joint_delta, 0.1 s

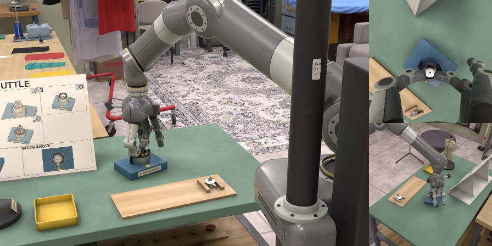R joints -43 56 -18 68 0 69 32, 636 379 61, -2 2 -100, 88 -47 -2, 17, tips 0 -22 158, 30 95 176, 0 18 160, -30 95 176. Torso joints 824. Camera -808 477 678, 93 -15 -35, -17 -99 -2

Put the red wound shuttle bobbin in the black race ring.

R500501500500500500500486t500500499i500499500m500499499r500500500
